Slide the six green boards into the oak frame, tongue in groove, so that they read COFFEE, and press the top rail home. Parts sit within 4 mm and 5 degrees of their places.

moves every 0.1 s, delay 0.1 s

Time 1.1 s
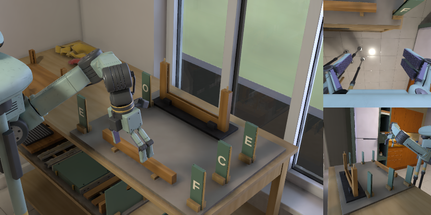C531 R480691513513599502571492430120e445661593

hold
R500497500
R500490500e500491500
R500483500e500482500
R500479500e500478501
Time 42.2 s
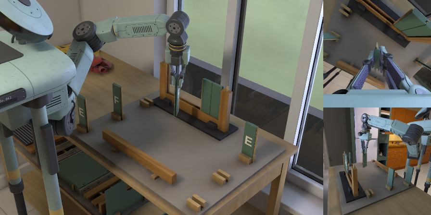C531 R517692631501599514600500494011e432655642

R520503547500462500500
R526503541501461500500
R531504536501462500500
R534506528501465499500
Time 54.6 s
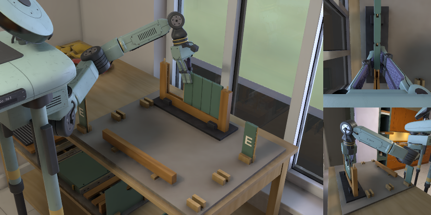C531 R529707661524594475429500429011e435684652

R500500499500500500514
hold
hold
hold
hold
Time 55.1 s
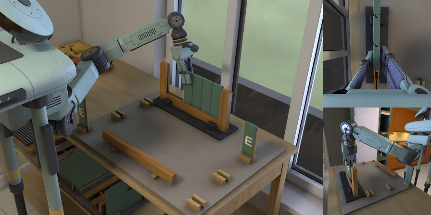C531 R529707661524594475429500430022e435685652

R500490500
R501475500500500500520
R504459493505499497500
R509450485512498493500
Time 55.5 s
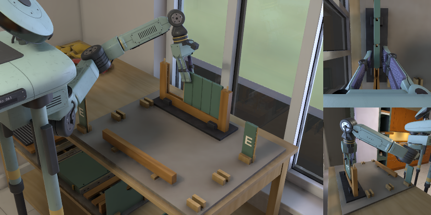C531 R530701661525594475429500429027e436679651

R517452470521497488500
R525464457527495484500
R530478448525495484500e495481495
R534485442520495485500
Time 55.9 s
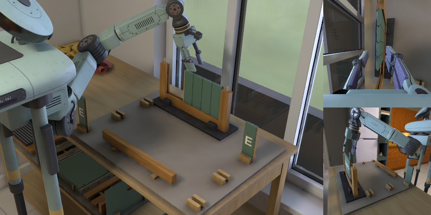C531 R538684647541591506436534431045e433668648

R536492442512497488500
R536499442506499491500
R537504441500501493500
R537508441495502496500
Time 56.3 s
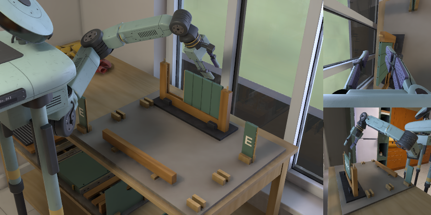C531 R551681627553582522445553435045e440663644

R537512443490503500500
R539515442487503504500
R538519445484503509500e553515470
R537522446481504514500e557519462
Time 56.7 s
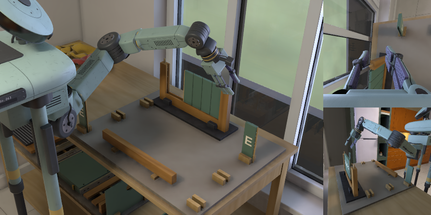C531 R566685603554584511443545431045e458664636

R534524451480505518500
R529523460481505519500
R519520472486505515500
R510519485492503509500
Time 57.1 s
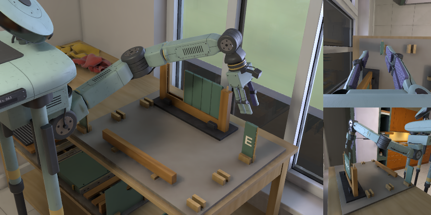C531 R581694584533593484432511427045e480671618

R503515496497501503500
R500509500
R500504500
hold
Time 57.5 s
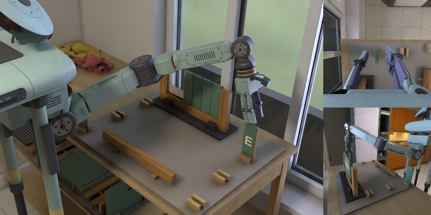C531 R583701580524594476430500429045e486675612

hold
R500503500
R500515500
R500529500500500500460
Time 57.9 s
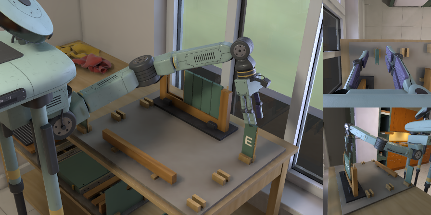C531 R583703579525594476430500429045e485676613

R500535501500500500460
R500531500500500500460
R500518500500500500463
R500507500
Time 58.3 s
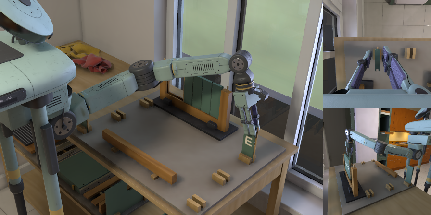C531 R583715580524594476430500429021e484682617

hold
hold
hold
hold
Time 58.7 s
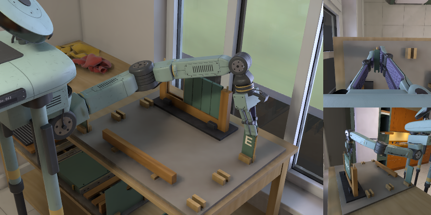C531 R583715580525594476430500429011e484682617

R500486500
R499473501500497500500
R493467505500485500500
R486473510500473500500
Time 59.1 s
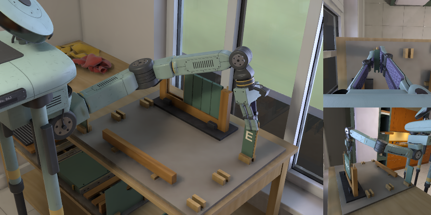C531 R582707580526594478436500423011e484678617

R480478517500465500500
R476482521500463501500
R471485527500462501500
R468487532500463501500e472484521
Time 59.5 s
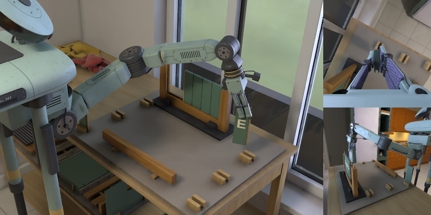C531 R573699588534594494481500402011e473669626

R463488539500463501500
R458489544500463501500
R456491546500466502500
R456493548499468502500
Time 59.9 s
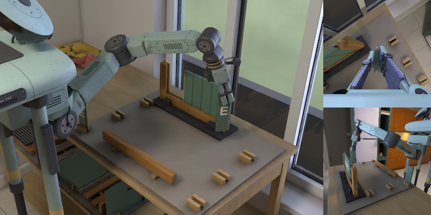C531 R558695603533594510527500404011e462664633

R455495550499470501500
R455496550500473501500
R455497550500475501500
R457498550500475501500e462497513
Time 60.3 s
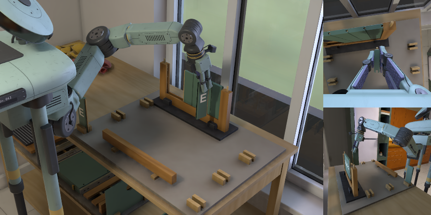C531 R537693625525594522566500425011e440659642

R458498552500473501500
R458499554499470501500
R463499551499468501500
R466499551500464501500
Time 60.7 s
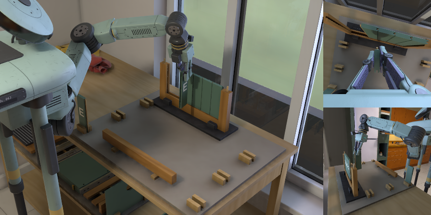C531 R522692644515595528588500453011e429658645

R475499546500463501500
R482500542500462501500
R491501534500462501500
R499501528500463501500
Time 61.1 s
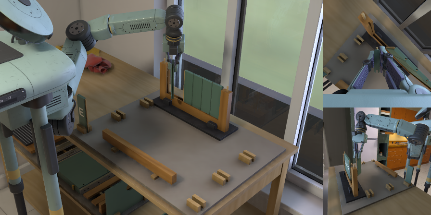C531 R512692664496595531599501510011e426655643

R506502524500463500500
R511503519500464500500
R514506514501467500500
R515510509501472500500
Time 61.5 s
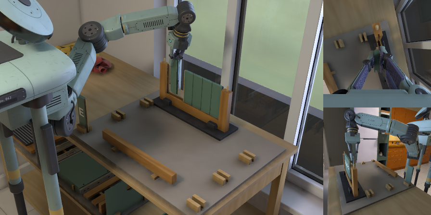C531 R515693672481595524581502558011e440656640

R511514505501483500500
R505515502500492500500
R501511501
R500507500500500499500
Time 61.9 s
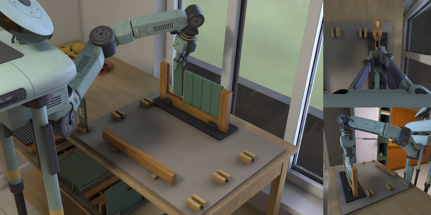C531 R517698674477595521571502571011e446659639

hold
hold
hold
R501501500
R501503500
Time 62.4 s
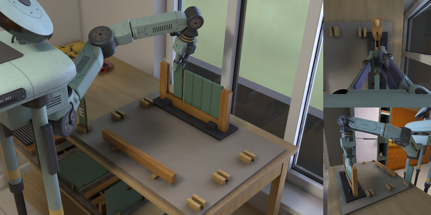C531 R517700674478595521571501570011e445659640

R501505499
R501506499
R500506500
R500506499
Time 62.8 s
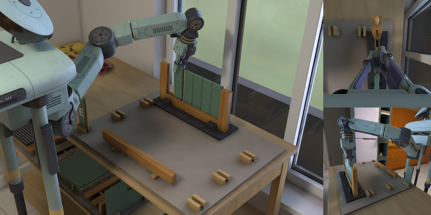C531 R518702673478595521571501570011e445660641

R501506499
R502505498
R503503497
R504501496500500501500
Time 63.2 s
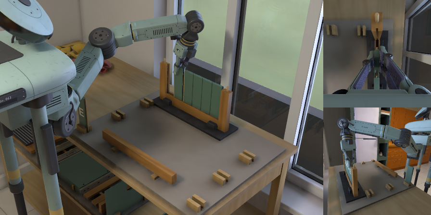C531 R518704673478595521571501570011e445661641

R504500495
R504501495501500501500
R504501496502501502500
R503501497
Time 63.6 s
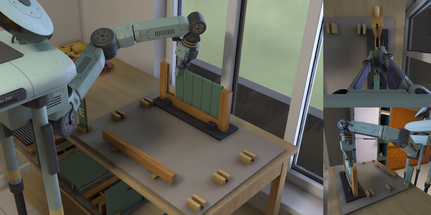C531 R520704671476594523571501570011e448661640

hold
hold
R500500500500500500500
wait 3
R500500500500500500514
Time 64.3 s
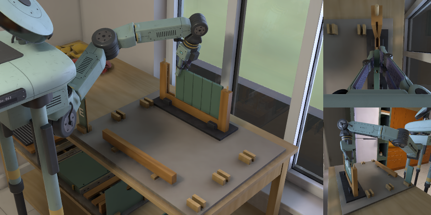C531 R520704671475594524571501570011e448661640

hold
hold
hold
R500496500
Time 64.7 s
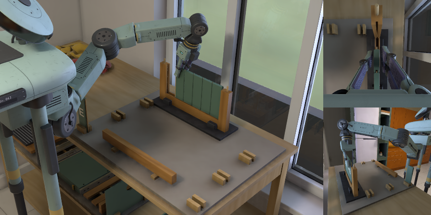C531 R520704671475594524571501570025e448661640

R500483500499500500500
R497468498500500497520
R486457494503500489500
R473453489506500482500e438474509
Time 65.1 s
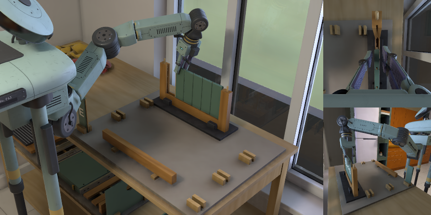C531 R520696670478595524571499570028e443655639

R461456484508501476500e415484516
R455464480508503474500e409504519
R448471478508504475500e409517515
R444476476507504479500e415520506
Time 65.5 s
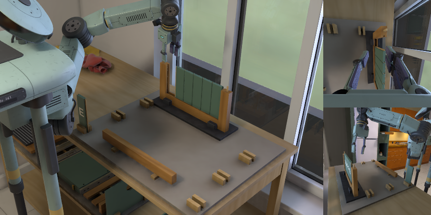C531 R506680664506594534569471567045e417652643

R440484474506503484500e422520498
R439493472505502489500e427515489
R440505472502501496500e437514485
R441513473500500503500
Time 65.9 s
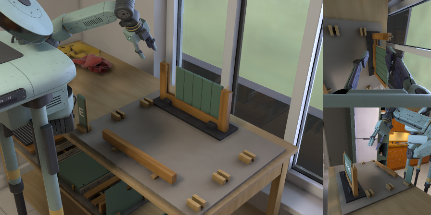C531 R480673652531584544561447559045e378661641

R440519473496500507500e452511480
R439522473493500509500e452507473
R440524474489500511500e451504467
R440527474485500512500e453501460
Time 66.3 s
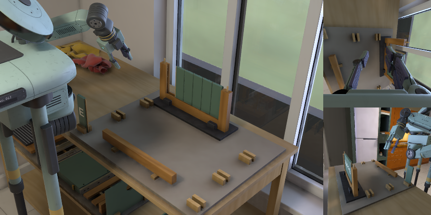C531 R459680642526588541564453560045e363664634

R441528475482500513500e457501458
R442528476479500513500e463503460
R448526478479499513500e471499462
R456523482480499511500e478498468
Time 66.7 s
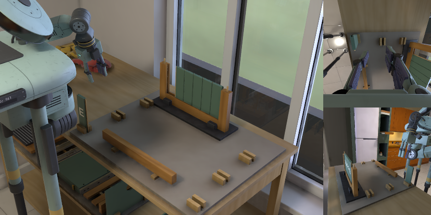C531 R435691632511597520570478568045e345666617

R473520488487499507500
R487516495493499504500
R497512498
R499506500
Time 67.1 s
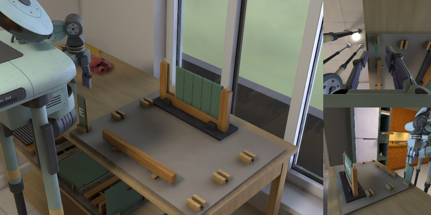C531 R423699626501600501570499571045e338667608

R500503500
hold
hold
R500502500
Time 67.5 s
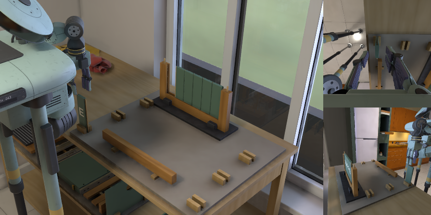C531 R423701626500600500570500571045e338667608

R500513500
R500527500
R500542500
R500549499500501500460
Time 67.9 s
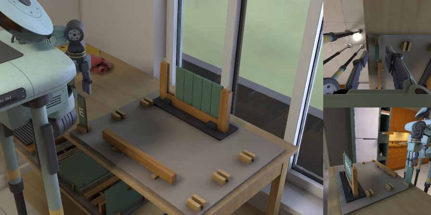C531 R423706626500600500570500571045e338670609

R500542499500501500460
R500530500500500499460
R499515500501500499462
hold
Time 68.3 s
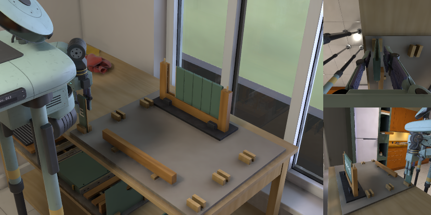C531 R423724626500600500571500571026e335678609

R500500500
hold
hold
hold
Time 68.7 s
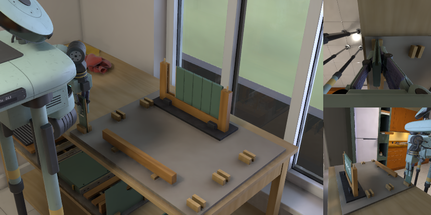C531 R423725626500600500571500571011e335678609

R501485500e504496503
R502470500500504500500e506488503
R508462501500517500500e511474503
R515463503500531500500e517477514
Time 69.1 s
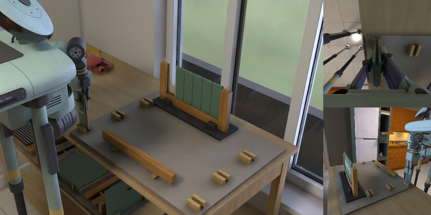C531 R423717626500600500574499567011e337673609

R519467503499537501500e520483522
R520471503499539500500e523484521
R521473503500540500500e524488523
R521474504500540500500e526494527
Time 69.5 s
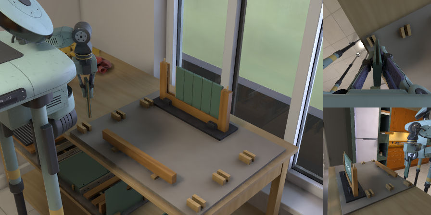C531 R431704627500600500598500521011e346666618

R523476506500540500500e526489522
R524478507500539500500e527491522
R525480508500539500500e531497526
R527482511500540500500e530493522
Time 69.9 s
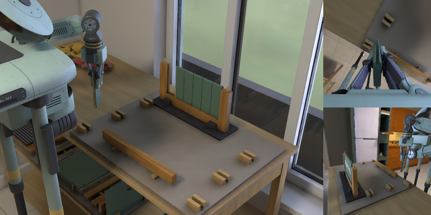C531 R440694630500600500594500465011e357664629

R529486514500540500500e532493520
R531489515501539500500e533498521
R533493519501540499500e533497518
R536495522500540500500e536499519
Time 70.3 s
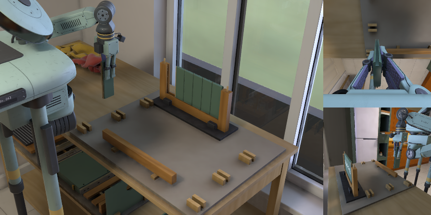C531 R451688635499600500566500424011e368662636

R540498525500539499500e537496516
R544500530501540499500e542498516
R548496534501539499500e548501516
R553490537501539499500e558506517
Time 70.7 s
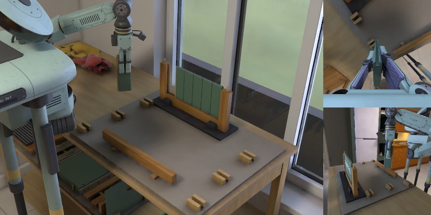C531 R467687646499600499514500401011e384660643

R556485539501537499500e564502512
R555481539501534499500e564495503
R554477539502530499500e564484493
R553475538502527499500e565477483
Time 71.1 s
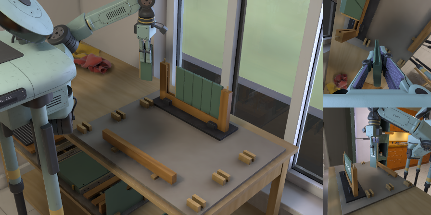C531 R491680663499600498458498409011e416659647

R548475534502523499500e563475476
R540477529502518499500e561477470
R529484522502513499500e547486474
R518495514502508499500e528495484
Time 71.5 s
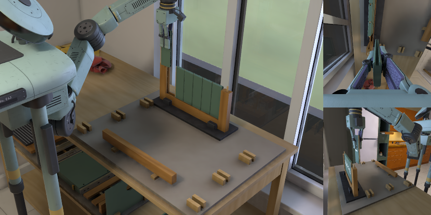C531 R508672675499600498435498424011e436652639

R508503508502504499500e509502497
R503505504
R501504501
hold
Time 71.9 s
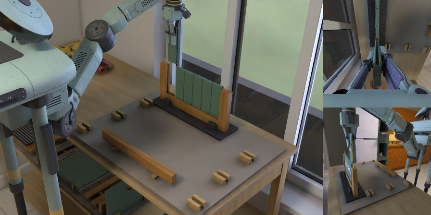C531 R512672679500600501429501430011e444652636

hold
hold
R499502500
R499504499499499501500
R500505499
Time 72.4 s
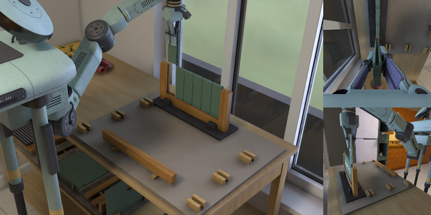C531 R512673679500600501429501430011e443652637

R501506500
R501506500
R500505499
R501505498
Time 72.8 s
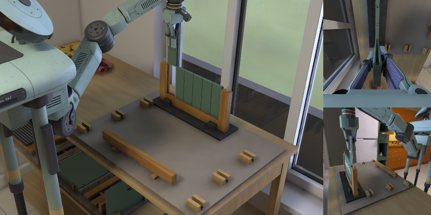C531 R513675679499600500430499429011e442653638

R501506499
R500506500499500500500
R500506500
hold
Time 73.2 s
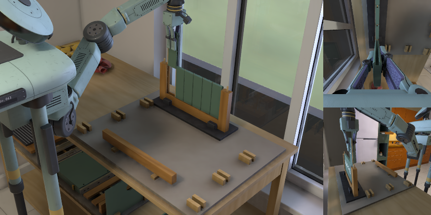C531 R513677678500600499429499429011e441654639

hold
R500500500
hold
R499501500
R500510500
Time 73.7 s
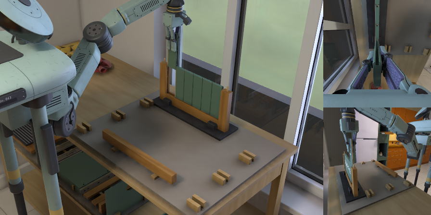C531 R513678678500600499429499429011e441654639

R500522500
R500533501
R499539501
R499540500
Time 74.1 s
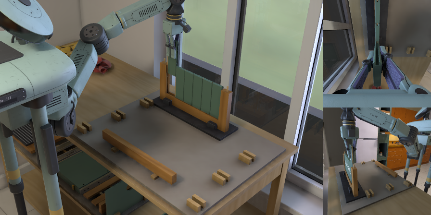C531 R513688679499600499429499429011e437657642

R500541500
R500540500500501500500
R500536500
R500527500
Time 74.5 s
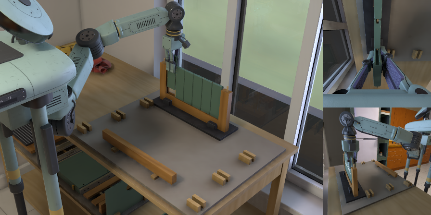C531 R513705679499600499429499430011e432664647

R499518500
R500514500
R500512500
R500509500
